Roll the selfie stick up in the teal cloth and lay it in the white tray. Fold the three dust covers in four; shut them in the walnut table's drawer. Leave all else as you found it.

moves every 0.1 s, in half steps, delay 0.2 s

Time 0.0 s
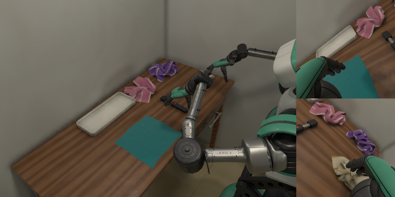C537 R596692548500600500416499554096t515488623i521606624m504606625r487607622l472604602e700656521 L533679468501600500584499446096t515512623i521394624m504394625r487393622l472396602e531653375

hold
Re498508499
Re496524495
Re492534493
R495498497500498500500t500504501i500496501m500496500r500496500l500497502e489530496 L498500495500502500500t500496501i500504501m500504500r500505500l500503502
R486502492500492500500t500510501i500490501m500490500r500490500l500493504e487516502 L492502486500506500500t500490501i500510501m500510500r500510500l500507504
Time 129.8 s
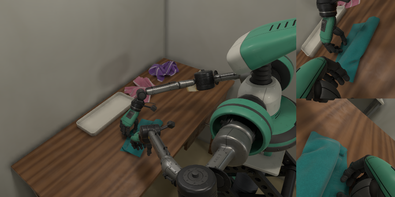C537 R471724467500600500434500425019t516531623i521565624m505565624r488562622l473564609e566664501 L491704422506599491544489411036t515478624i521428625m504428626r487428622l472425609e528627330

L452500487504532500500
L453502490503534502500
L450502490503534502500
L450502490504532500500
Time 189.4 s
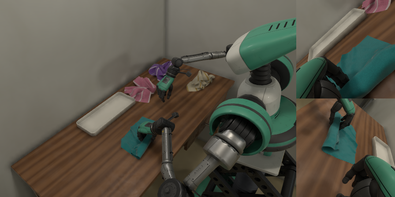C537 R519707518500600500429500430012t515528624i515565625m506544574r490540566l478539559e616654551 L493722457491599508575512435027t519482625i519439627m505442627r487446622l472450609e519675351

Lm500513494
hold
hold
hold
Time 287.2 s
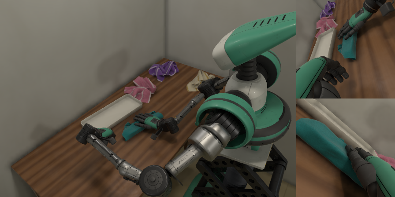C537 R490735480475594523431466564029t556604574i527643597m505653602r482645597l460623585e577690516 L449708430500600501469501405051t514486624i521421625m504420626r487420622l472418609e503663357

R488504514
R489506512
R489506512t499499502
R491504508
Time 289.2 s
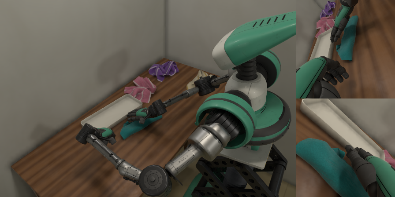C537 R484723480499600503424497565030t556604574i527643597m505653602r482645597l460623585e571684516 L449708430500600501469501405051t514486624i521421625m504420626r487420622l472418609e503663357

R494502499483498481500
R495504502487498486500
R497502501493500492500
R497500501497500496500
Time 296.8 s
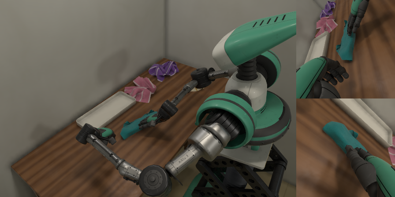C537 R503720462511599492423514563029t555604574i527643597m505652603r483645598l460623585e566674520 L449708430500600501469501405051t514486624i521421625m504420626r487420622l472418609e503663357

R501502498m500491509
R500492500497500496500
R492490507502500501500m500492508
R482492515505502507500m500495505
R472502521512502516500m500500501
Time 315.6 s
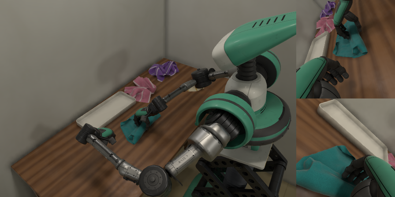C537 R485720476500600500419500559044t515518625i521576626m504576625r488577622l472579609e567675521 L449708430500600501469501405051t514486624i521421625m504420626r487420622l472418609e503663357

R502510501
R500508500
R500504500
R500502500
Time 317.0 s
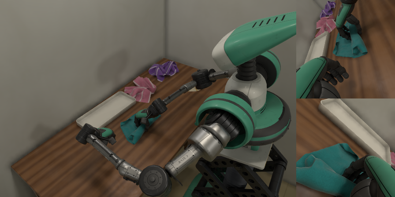C537 R485723476500600500419500559031t515524625i521569626m504570625r488571622l472571609e568676521 L449708430500600501469501405051t514486624i521421625m504420626r487420622l472418609e503663357

Rt500503499i500491499m500494500r500494499l500495500
Ri500496499m500494500r500493499l500495500
Rm500494500r500494499l501495500
Rt500505499m500493499r500494500l501495500
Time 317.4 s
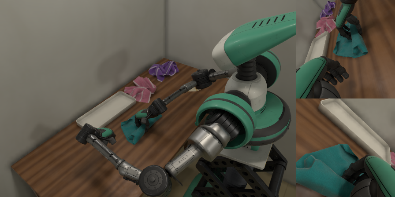C537 R485723476500600500419500559030t515520625i521565626m504566626r488566622l472565609e567676521 L449708430500600501469501405051t514486624i521421625m504420626r487420622l472418609e503663357

Rm500492499r500494500l500495500
Rr500494500l500495500
Rt499512498i500495499m501496498r500494499l500498500
Rt500522495i499490497m501494496
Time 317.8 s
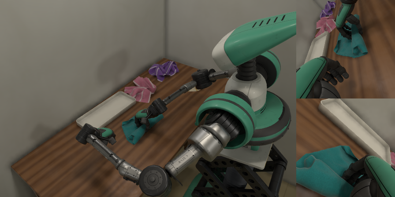C537 R485723476500600500419500559030t516518625i521563626m504562627r487561622l472559609e568676521 L449708430500600501469501405051t514486624i521421625m504420626r487420622l472418609e503663357

Rt501532491i499486495m501491495
Rt501533491i499485495r501494497
hold
hold
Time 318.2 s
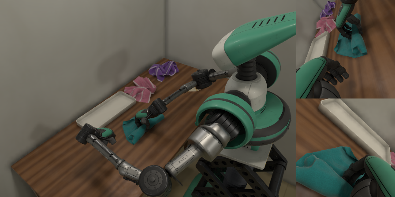C537 R485723476500600500419500559029t517518625i521563626m504561626r487559623l472557609e568676521 L449708430500600501469501405051t514486624i521421625m504420626r487420622l472418609e503663357

Rt501533490i499484494m500490496r501495498l500499500
Rt501534490
hold
hold
Ri500483495m501489496l500499500
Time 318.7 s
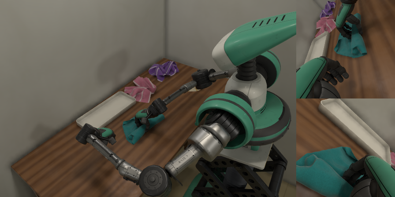C537 R485723476500600500419500559029t517519625i520563626m504561626r487559622l472556609e568676521 L449708430500600501469501405051t514486624i521421625m504420626r487420622l472418609e503663357

hold
hold
Rt501535490i499482494l500499500
hold
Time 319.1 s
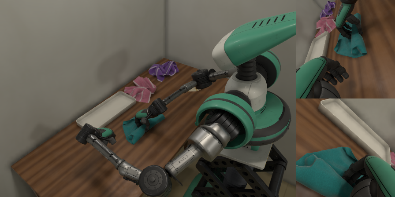C537 R485723476500600500419500559028t517519625i521563626m504561626r487558622l472556609e568676521 L449708430500600501469501405051t514486624i521421625m504420626r487420622l472418609e503663357

hold
Rm501488496l500499500
hold
R501494498
R503488499i500481494
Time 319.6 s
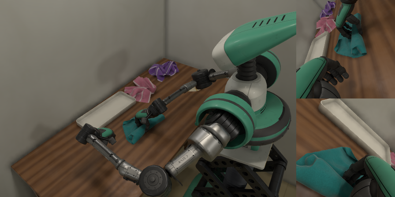C537 R485723476500600500419500559028t517519625i520563626m504561627r487558622l472555609e567676521 L449708430500600501469501405051t514486624i521421625m504420626r487420622l472418609e503663357

R504482497500498500500m500488495l501499500
R506480497500496500500t500535490
R509480492500494500500t500536489l500498500
R513484489500490500500m501488494
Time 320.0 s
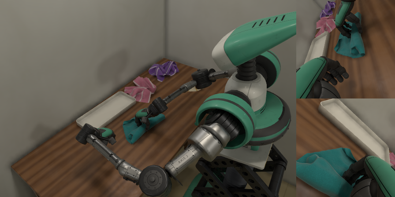C537 R486721476500600500419500558028t518519625i521563627m504561627r487558622l472555610e567675521 L449708430500600501469501405051t514486624i521421625m504420626r487420622l472418609e503663357

R517488486500486500500
R520492486501484498500i499480493
R520494486501486498500m501488495
R520496486498488499500
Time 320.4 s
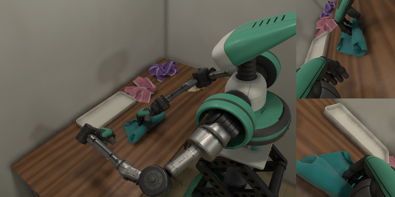C537 R488718473500600500415500552028t518519625i521563627m504560627r487558622l472553610e568675523 L449708430500600501469501405051t514486624i521421625m504420626r487420622l472418609e503663357

R520500484498488499500
R520500486500490500500
R516500488500492500500e503496506
R512500491500494500500
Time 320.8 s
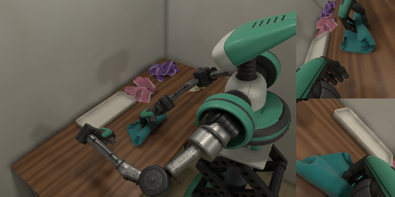C537 R493717470501600500410501543028t518518625i521563627m504560627r487558622l472553610e570675525 L449708430500600501469501405051t514486624i521421625m504420626r487420622l472418609e503663357

R507500495500496500500
hold
hold
hold
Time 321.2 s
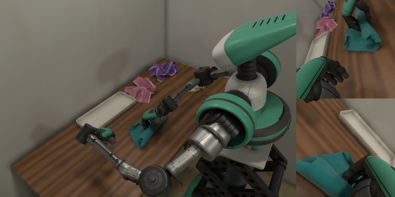C537 R495717468500600500408500539028t518518625i521563627m504560627r487558622l472553610e571675526 L449708430500600501469501405051t514486624i521421625m504420626r487420622l472418609e503663357

hold
hold
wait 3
R501498498
hold
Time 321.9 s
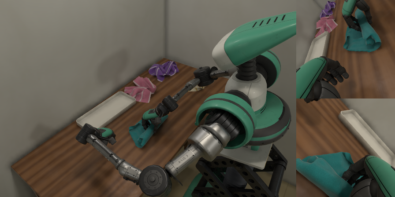C537 R495717468500600500408500539028t518518625i521562627m504560627r487558622l472553610e571675526 L449708430500600501469501405051t514486624i521421625m504420626r487420622l472418609e503663357

hold
hold
R499502502499500497500
R496506503498500495500
R496510503496500491500
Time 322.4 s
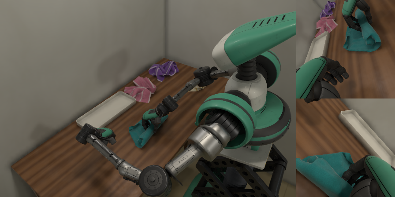C537 R495717468501600500408501539028t518518625i521562627m504560627r487558622l472553610e571675526 L449708430500600501469501405051t514486624i521421625m504420626r487420622l472418609e503663357

R495512504495500488500
R493512505496500491500
R490510506496500491500
R489508508496500491500
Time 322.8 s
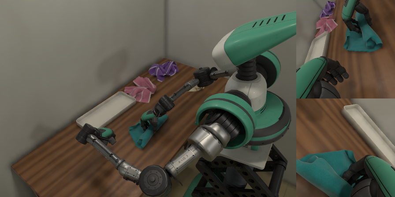C537 R494720469508600496408509539028t518518625i521562627m504560627r487558622l472553610e570676525 L449708430500600501469501405051t514486624i521421625m504420626r487420622l472418609e503663357

R489506508498500492500
R493506505498500495500
R495504504499500497500
Rt500537489
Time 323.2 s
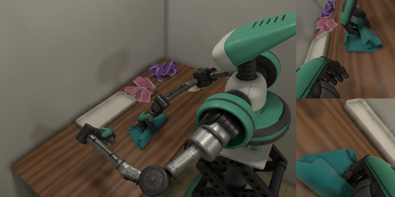C537 R492722470514599494409515539028t518518625i521562627m504560627r487558622l472553610e569675524 L449708430500600501469501405051t514486624i521421625m504420626r487420622l472418609e503663357

R499504502
hold
hold
hold
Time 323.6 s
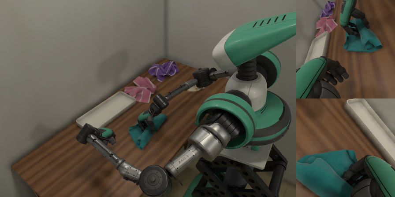C537 R492722470514599494409516538028t519518625i521562627m504560627r487557622l472553610e569675524 L449708430500600501469501405051t514486624i521421625m504420626r487420622l472418609e503663357

hold
hold
Rt499534491i499485495m500491496r500499499l500502500
Rt497519496i500498498m500503498r500509501l498510501
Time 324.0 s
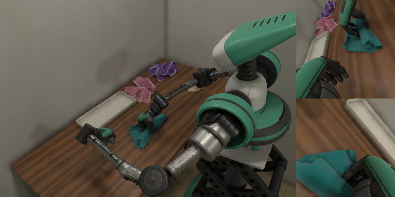C537 R492722470514599494409516538028t519518625i521562627m504560627r488557622l472553610e569675524 L449708430500600501469501405051t514486624i521421625m504420626r487420622l472418609e503663357

Rt496502499i500513499m500516499r500520501l498523501
Rt496494499i500517499m501515499r500517500l500523500
Rt498490500i500516499m500517499r500511499l501516499
Rt499492500i500509500m500509500r500507499l502510498
Ri500502500m500504500
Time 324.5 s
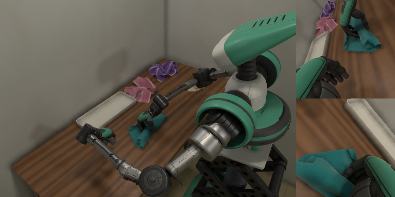C537 R492722470514599494409516539037t516520624i521573626m504572626r487573622l470573611e569675524 L449708430500600501469501405051t514486624i521421625m504420626r487420622l472418609e503663357

Rt501500500
hold
Rt500501500r500501500
hold
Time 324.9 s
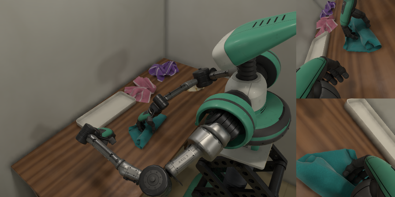C537 R492722470514599494409516538052t515513625i521581626m504581626r487581621l472583609e569675524 L449708430500600501469501405051t514486624i521421625m504420626r487420622l472418609e503663357

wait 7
R500490500
R501480498
R504470497501500503500
R507466495502502505500
R515470490506504510500
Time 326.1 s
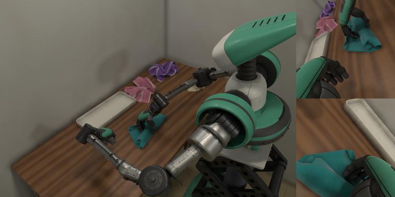C537 R492720470514599494409516539052t515514624i521581626m504581626r487581621l472583609e569675524 L449708430500600501469501405051t514486624i521421625m504420626r487420622l472418609e503663357

R521476482509506517500e500494504
R529482477511508522500e499498502
R530486475511510525500
R526488478511508522500
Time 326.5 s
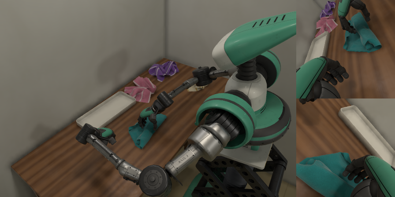C537 R495714468506600498409507542052t515514624i521581626m504581626r487581621l472583609e569674525 L449708430500600501469501405051t514486624i521421625m504420626r487420622l472418609e503663357

R521490482507506516500
R513496489504504509500
R507498495502502505500
hold
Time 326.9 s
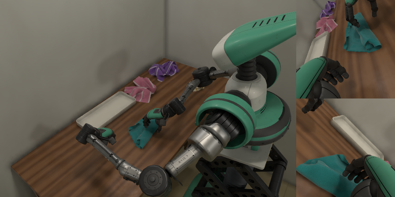C537 R500711464490599505412489547052t515514624i521581626m504581626r487581621l472583609e569675524 L449708430500600501469501405051t514486624i521421625m504420626r487420622l472418609e503663357

hold
R500500500
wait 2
R502504501502500501500
R505510503502498501500
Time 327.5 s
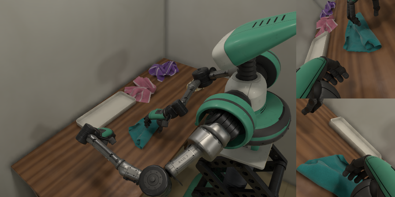C537 R500711463488599506413487548052t515514624i521581626m504581626r487581621l472583609e569675524 L449708430500600501469501405051t514486624i521421625m504420626r487420622l472418609e503663357

R506514506502498501500
R508516507503496504500
R509516505
R506514506501498503500
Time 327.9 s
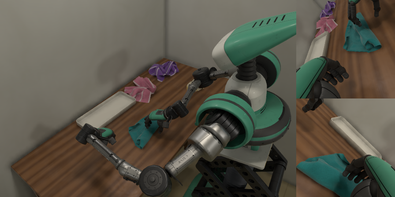C537 R501713464487599507413486547052t515514624i521581626m504581626r487581621l472583609e570676524 L449708430500600501469501405051t514486624i521421625m504420626r487420622l472418609e503663357

R504510505
R502504501500498500500
R500502500
hold
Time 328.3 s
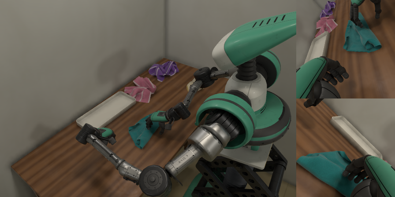C537 R502716465485599508412483545052t515514624i521581626m504581626r487581621l472583609e572677526 L449708430500600501469501405051t514486624i521421625m504420626r487420622l472418609e503663357

hold
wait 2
R502502501
R500506500
R500510500
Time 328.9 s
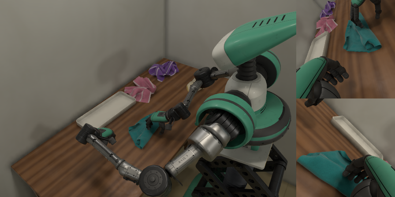C537 R502717465485599507412484545052t515514624i521581626m504581626r487581621l472583609e572677526 L449708430500600501469501405051t514486624i521421625m504420626r487420622l472418609e503663357

R500510500
R502510501
R502510501
R500498500
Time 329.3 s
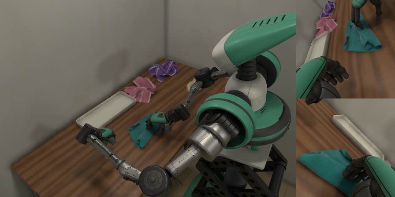C537 R502719465485599507412483545052t515514624i521581626m504580625r487581621l472583609e572677526 L449708430500600501469501405051t514486624i521421625m504420626r487420622l472418609e503663357

R500498500
hold
R500500500500500500500
hold
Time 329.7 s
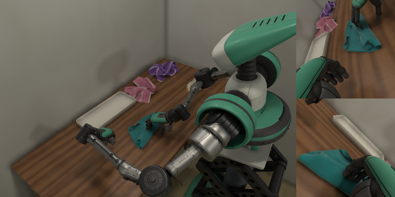C537 R502719465485599508412483545052t515514624i521581626m504580625r487581621l472583609e572678526 L449708430500600501469501405051t514486624i521421625m504420626r487420622l472418609e503663357

hold
R499502502
R496504503501500503500
R490504506
R487504507
R484504507
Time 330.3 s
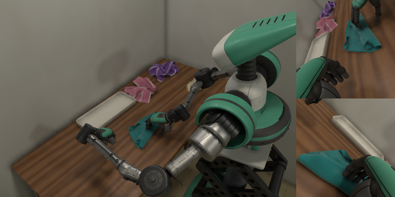C537 R502719465484598508412482544052t515514624i521581626m504580625r487581621l472583609e572678526 L449708430500600501469501405051t514486624i521421625m504420626r487420622l472418609e503663357

R483504509
R483504509
R486504508m499502501
R489504508
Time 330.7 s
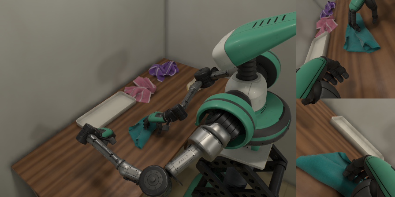C537 R498719467484598508412482544052t515514624i521581626m504579625r487581621l472583609e572677526 L449708430500600501469501405051t514486624i521421625m504420626r487420622l472418609e503663357

R493506505
R496506503m500503501
hold
R499504502
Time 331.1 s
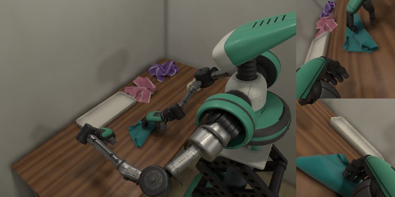C537 R496719468483598508412481544052t515514624i521581626m503580625r487581621l472583609e572677526 L449708430500600501469501405051t514486624i521421625m504420626r487420622l472418609e503663357

hold
hold
Ri500499500
Rt500497500i500502500m501503501r500503500l500502500
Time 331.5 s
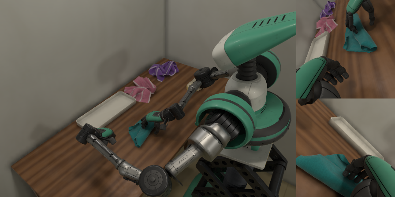C537 R496719468483598508412481544053t515514624i521581626m504582625r487581621l472583609e572677526 L449708430500600501469501405051t514486624i521421625m504420626r487420622l472418609e503663357

R499500502t500495500i500505500m501506501r500505500l501502501
R496496503499500497500i500506500m501506501
R490492506497498496500i500503500m500504500l500501500
R486488508497494496500m500499499l499503500
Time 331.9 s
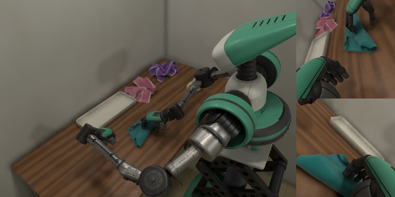C537 R496719469484598508412482544060t515510624i521584626m504586626r487584621l473585609e572677526 L449708430500600501469501405051t514486624i521421625m504420626r487420622l472418609e503663357

R483490514498492495500i500499500
R480492514497490494500l500501500
R481494513497490494500l500500499e498484512
R485496510497492496500l500500499
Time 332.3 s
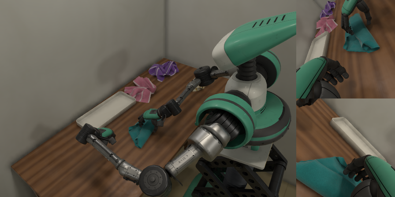C537 R493717471487599506410486541062t515509624i521586626m505586625r487586621l472589609e572675527 L449708430500600501469501405051t514486624i521421625m504420626r487420622l472418609e503663357

R490498506499496497500
R495498504
R499498502500498500500l500500501
hold
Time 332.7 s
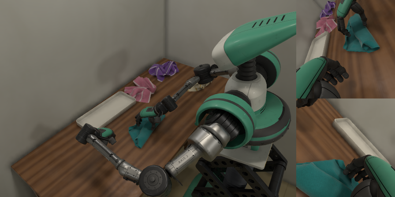C537 R490716472490599504407489536062t515509624i521585626m505586625r487586621l472588609e571673529 L449708430500600501469501405051t514486624i521421625m504420626r487420622l472418609e503663357

hold
hold
R500504500l500502499
R501508498
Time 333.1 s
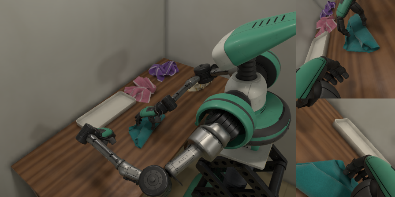C537 R490716473490599504407489536062t515509624i521585626m505586625r487586621l472588610e571673529 L449708430500600501469501405051t514486624i521421625m504420626r487420622l472418609e503663357

R501510498l500501500
R500510500l500499500
R500510500
R500510500
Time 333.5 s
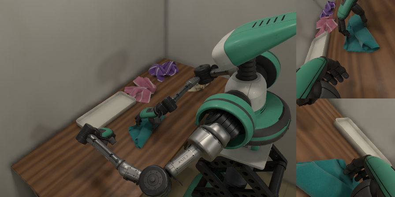C537 R490718472490599504407489536062t515509624i521585626m505586625r487586621l472590609e571673529 L449708430500600501469501405051t514486624i521421625m504420626r487420622l472418609e503663357

R500510500
R500510500
R500510500
R502510501
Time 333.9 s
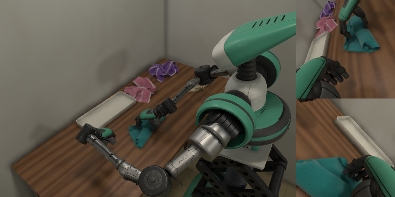C537 R490721473490599504407489536062t515509624i521585626m505586625r487586621l473588609e572674529 L449708430500600501469501405051t514486624i521421625m504420626r487420622l472418609e503663357

R502506501
R500502500
hold
R500500500
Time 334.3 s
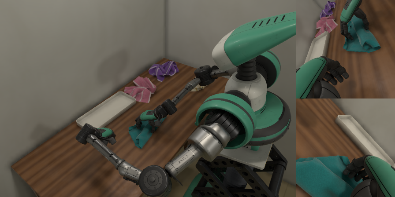C537 R490722473490599504407489536062t515509624i521585626m505586625r487586621l473588609e572675528 L449708430500600501469501405051t514486624i521421625m504420626r487420622l472418609e503663357

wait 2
Rt500504500i500497500m499496500r500496500l500495500
Rt500505500i500496500m499495500r500495500l500494500
Ri500496500m500495500r500495500l500495500
Rt500504500i500495500m500495500r500495500l500495500
Rt500504500i500495500m500495500r500495500l500495500
Rt500504500i500495500m500495500r500495500l500495500
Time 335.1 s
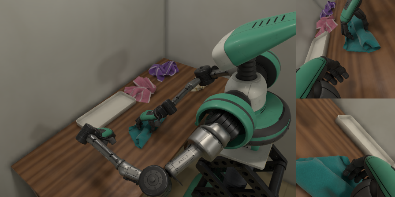C537 R490722473490599504407489536055t515512625i521582626m504581625r487581621l473582609e572675528 L449708430500600501469501405051t514486624i521421625m504420626r487420622l472418609e503663357

Rt500504500i500494500m500495500r500495500l500495500
Rt500504500i500494500m500495500r500495500l500495500
Rt500504500i500494500m500495500r500495500l500495500
Rt500505500i500494500m500495500r500495500l500495500
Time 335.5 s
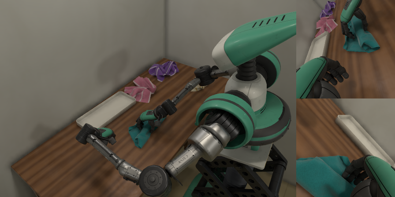C537 R490722473490599504407489536045t515516625i521576626m504575625r487575621l473576609e572675528 L449708430500600501469501405051t514486624i521421625m504420626r487420622l472418609e503663357

Rt500505500i500494500m500495500r500495500l500495500
Rt500505500i500494500m500495500r500495500l500495500
Rt500506500i500494500m500495500r500495500l500495500
Rt500507499i500493499m500495500r500495500l500495500
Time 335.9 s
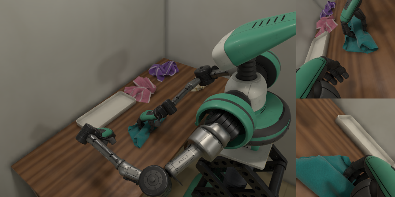C537 R490722473490599504407489536034t515520625i521568626m504569625r487569621l473570609e572675528 L449708430500600501469501405051t514486624i521421625m504420626r487420622l472418609e503663357

Rt500505499i500491499m500495500r500495500l500495500
Rt500503499i500496499m500495500r500495500l500495500
Rm500494500r500495500l500495500
Rm500494500r500495500l500495500
